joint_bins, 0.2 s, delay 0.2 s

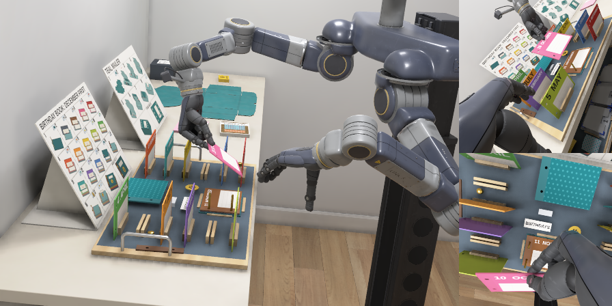R joints 23 97 -96 70 120 -80 88, 488 -5 196, -55 64 -53, 45 -31 -84, 0, tips 14 40 123, 17 51 125, 6 45 62, -10 42 56, -22 42 51. L joints 95 59 -62 104 107 -90 -50, 374 328 206, 14 -22 -97, -54 80 -26, 96, tips 15 12 123, 21 -106 124, 4 -106 125, -13 -107 122, -28 -104 102. Torso joints 559. Base. Camera 835 1600 763, -23 -91 -34, -97 22 7

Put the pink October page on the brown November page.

126 113 122 105 139 110 118 1 128 128 128 128 128 128 128 128 128 128 128 128 128 128 128 128 128 128 128 128 128 128 255 128 128 128 128 128 128 128 128 128 128 128 128 128 128 128 128 128 128 128
